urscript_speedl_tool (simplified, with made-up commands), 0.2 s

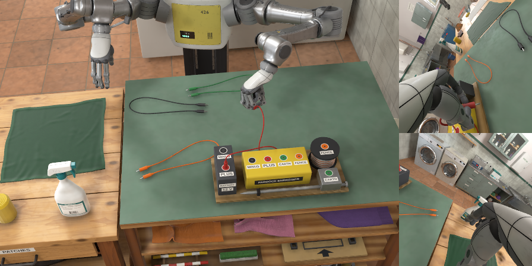R -376 1163 1342, 0 100 0, -14 0 -99, 104, tips 9 -10 133, 25 112 135, 7 113 135, -11 113 131. L 147 1282 1263, 13 94 -31, 93 -1 37, 0, tips 18 -38 122, 20 -60 124, 7 -49 68, -11 -47 60. Base. Camera 1459, -3 74 67, 100 4 0

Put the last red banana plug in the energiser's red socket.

right: speedl(in_tool([0.000, 0.000, 0.000, 0.00, 0.00, 0.00]), a=5)
right: rq_move(0)
right: set_thumb([0.000, 0.000, 0.000])
right: set_index([0.000, 0.000, 0.000])
right: set_middle([0.000, 0.000, 0.000])
right: set_ring([0.000, 0.000, 0.000])
left: speedl(in_tool([-0.133, -0.024, 0.049, 0.03, -0.72, -0.05]), a=5)
left: rq_move(254)
left: set_thumb([0.000, 0.000, 0.000])
left: set_index([0.000, 0.000, 0.000])
left: set_middle([0.000, 0.000, 0.000])
left: set_ring([0.000, 0.000, 0.000])
set_base([0.000, 0.000, 0.00])
